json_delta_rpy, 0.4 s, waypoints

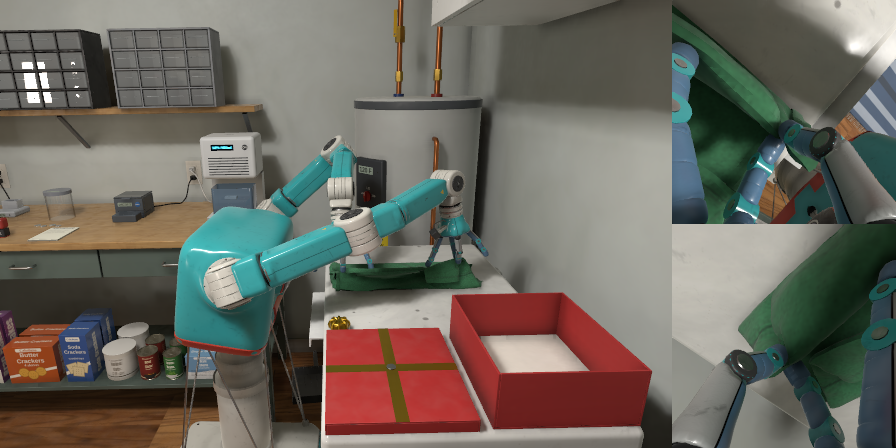R 640 -54 80, 19 1 -98, -5 100 0, 0, tips 0 -4 124, 81 0 120, 0 9 124, -76 0 122. L 330 -81 65, 3 -38 -93, 5 -92 38, 0, tips 0 4 124, 75 0 121, 0 -9 123, -75 0 122. Base. Camera 362 -1201 529, -4 96 -29, 100 4 -2

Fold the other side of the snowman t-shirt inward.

{"right": {"position": {"x": 0.5, "y": 19.2, "z": -20.8}, "rotation": {"roll": 0.0, "pitch": -1.0, "yaw": 0.0}, "thumb": {"thumb_x": 0.0, "thumb_y": 35.5, "thumb_z": -37.4}, "index": {"index_x": 3.7, "index_y": 0.0, "index_z": -2.6}, "middle": {"middle_x": 0.0, "middle_y": -45.8, "middle_z": -56.6}, "ring": {"ring_x": 0.1, "ring_y": 0.0, "ring_z": 0.1}}, "left": {"position": {"x": 0.4, "y": 11.0, "z": -15.8}, "rotation": {"roll": -6.9, "pitch": -0.5, "yaw": 0.0}, "thumb": {"thumb_x": 0.0, "thumb_y": -36.8, "thumb_z": -38.7}, "index": {"index_x": -0.3, "index_y": 0.0, "index_z": 0.2}, "middle": {"middle_x": 0.0, "middle_y": 45.5, "middle_z": -56.5}, "ring": {"ring_x": 0.2, "ring_y": 0.0, "ring_z": 0.6}}}
